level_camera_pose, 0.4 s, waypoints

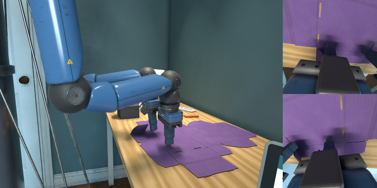R 102 282 665, 4 99 14, 34 12 -93, 0. L 53 275 797, 12 99 -4, 34 -8 -94, 0. Base. Camera 309, 0 16 99, 100 0 0
R525570416504599514534512407000 L513569449512599496534492406000 B500500500

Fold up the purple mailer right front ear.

R525568394505600508534506406001 L524570447513599505535500406000
